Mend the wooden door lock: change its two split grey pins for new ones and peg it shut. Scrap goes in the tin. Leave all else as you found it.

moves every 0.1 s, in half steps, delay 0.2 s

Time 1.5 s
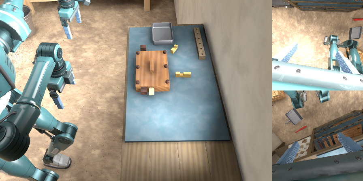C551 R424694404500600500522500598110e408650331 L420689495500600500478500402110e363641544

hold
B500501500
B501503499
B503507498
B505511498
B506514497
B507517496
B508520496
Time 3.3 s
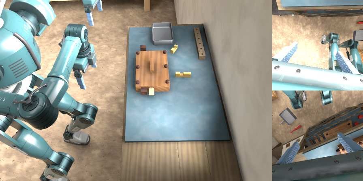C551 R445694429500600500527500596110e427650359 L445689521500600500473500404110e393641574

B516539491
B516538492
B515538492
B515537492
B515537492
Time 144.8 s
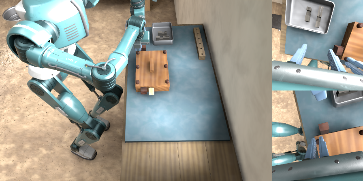C551 R491718493500594535600501498023e461672406 L499713526518598500498500400061e483667601

R500480391503500500500
R496478378504500499500
R497478372506500500500
R497478372
R498480374503500500500
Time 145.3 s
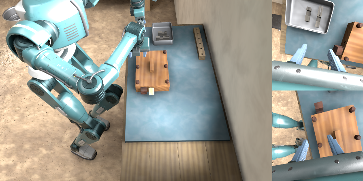C551 R490712468501593538600500498060e446671383 L499713526518598500497500400061e483667601

R496480375503500500500
R496480378504500502500
R499480387504500502500
R498486411503500500500
R499490442
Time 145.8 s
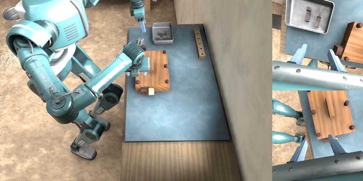C551 R489706434501591542600500497060e427670368 L499713526518598500498500400061e483667601

R499496472
R501498492
hold
hold
hold
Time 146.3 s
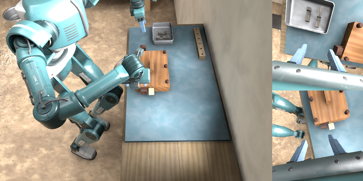C551 R489704423501590543600500498060e423669367 L499713526518598500498500400061e483667601

hold
hold
hold
hold
hold
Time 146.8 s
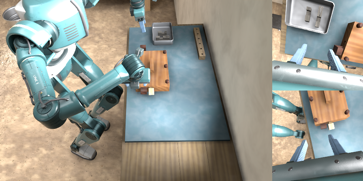C551 R489704423501591542600500498060e423669367 L499713526518598500498500400061e483667601

hold
hold
hold
hold
hold
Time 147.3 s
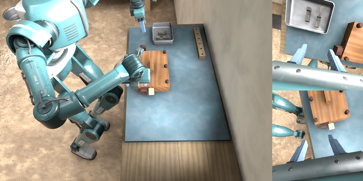C551 R489704423501591542600500498060e423669367 L499713526518598500498500400061e483667601

done
